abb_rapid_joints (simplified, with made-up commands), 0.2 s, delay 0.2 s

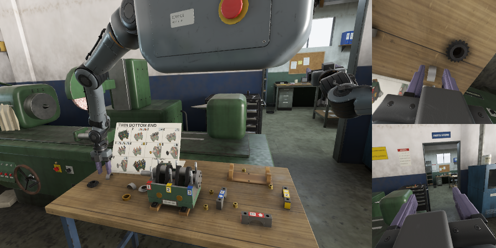R joints 20 54 -64 125 55 -19 23, 535 -207 1333, 97 16 19, 14 -98 10, 80. L joints -2 68 -56 46 -30 16 -88, 133 722 859, 0 1 -100, -43 90 1, 40. Torso joints 676. Base. Camera -423 -169 1370, 81 52 -28, 52 -85 -5
T_ROB_R: MoveAbsJ [19.9,54.2,-63.5,124.8,55.2,-18.8,22.7], v10, fine, tool0;
T_ROB_R: g_MoveTo 79.9;
T_ROB_L: MoveAbsJ [-2.5,68.3,-56.2,45.9,-30.0,16.3,-87.8], v10, fine, tool0;
T_ROB_L: g_MoveTo 40.2;
Set_torso [675.7];
Set_base [0.0,0.0,0.0];

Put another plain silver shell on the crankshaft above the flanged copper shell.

T_ROB_L: MoveAbsJ [5.1,59.6,-61.5,30.7,-31.4,20.4,-93.1], v400, fine, tool0;
Set_base [0.0,0.1,0.0];
